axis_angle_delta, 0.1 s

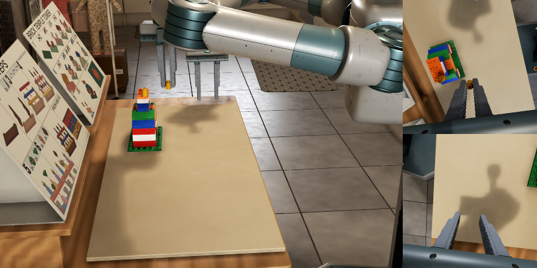R 534 -243 83, 0 0 -100, 98 19 0, 43. L 608 -4 206, -1 0 -100, -100 -3 1, 14. Base. Camera 289 1445 711, 14 -90 -41, -99 -15 -2

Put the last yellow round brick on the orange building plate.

right position: 0.0 0.0 0.0
left position: 5.2 -4.1 1.0; rotation: -0.20 -0.98 0.02 0.8; gripper: 0.0
base: 0.0 0.0 0.0
